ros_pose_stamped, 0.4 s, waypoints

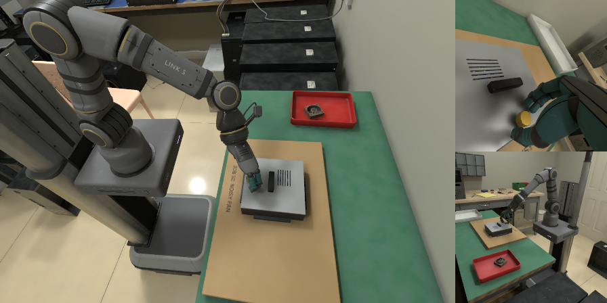R 447 -102 76, -1 0 -100, 41 -91 -1, 33, tips 13 17 105, 20 62 105, 6 62 105. Base. Camera 474 -395 574, -15 60 -79, 99 10 -11
pose: {position: {x: 0.4474, y: -0.1017, z: 0.0763}, orientation: {x: -0.977, y: -0.212, z: 0.004, w: 0.002}}
gripper: {position: 0.0326}
thumb: {thumb_x: 0.0129, thumb_y: 0.0169, thumb_z: 0.1045}
index: {index_x: 0.0202, index_y: 0.0621, index_z: 0.1049}
middle: {middle_x: 0.0060, middle_y: 0.0622, middle_z: 0.1051}
base: {forward: 0.0000, left: 0.0000, turn_left: 0.000}

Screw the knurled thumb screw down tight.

pose: {position: {x: 0.4474, y: -0.1017, z: 0.0763}, orientation: {x: -0.845, y: -0.535, z: 0.002, w: 0.003}}
gripper: {position: 0.0330}
thumb: {thumb_x: 0.0130, thumb_y: 0.0168, thumb_z: 0.1045}
index: {index_x: 0.0196, index_y: 0.0628, index_z: 0.1048}
middle: {middle_x: 0.0059, middle_y: 0.0627, middle_z: 0.1051}
base: {forward: 0.0006, left: 0.0009, turn_left: 0.000}
